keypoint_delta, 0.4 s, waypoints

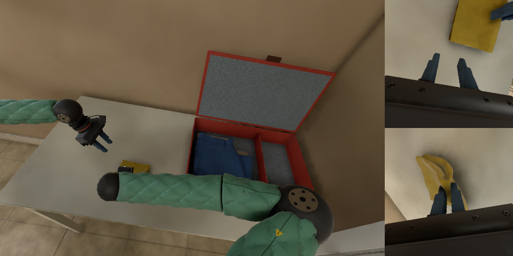R -174 738 307, 2 88 48, -4 48 -88, 10. L -296 678 431, 44 90 -7, -15 0 -99, 36. Base. Camera 799, 9 76 64, 99 -12 0

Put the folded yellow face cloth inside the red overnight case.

R518359601495544384494516386 L500500500 B500500500
